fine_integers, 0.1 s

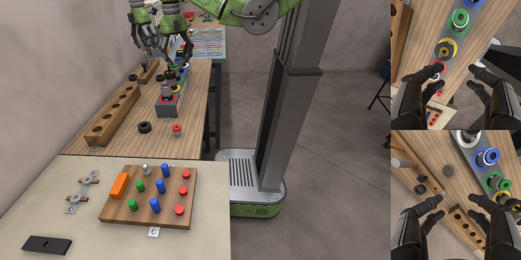R 524 -66 1064, 0 0 -100, -82 57 0, 48, tips 18 -32 147, 18 32 147, -18 31 147, -18 -32 147. L 349 103 1057, 0 0 -100, -90 -44 0, 45, tips 19 31 147, 18 -30 146, -18 -31 146, -18 31 147. Base. Camera 191 822 1304, 12 -76 -64, -99 -10 -7
52372,-6567,106443,-14543,27828,-56,4798,1837,-3217,14676,1842,3182,14661,-1842,3147,14661,-1842,-3165,14654,34925,10305,105722,26675,-16581,62,4522,1853,3090,14658,1842,-3033,14625,-1842,-3052,14640,-1842,3063,14659,0,0,0

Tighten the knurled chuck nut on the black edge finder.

52502,-6578,106370,-14545,27840,-46,4792,1837,-3225,14674,1842,3213,14666,-1842,3175,14666,-1842,-3195,14660,35057,10309,105673,26672,-16576,47,4534,1853,3088,14663,1842,-3067,14631,-1842,-3064,14608,-1842,3095,14629,-7,0,0
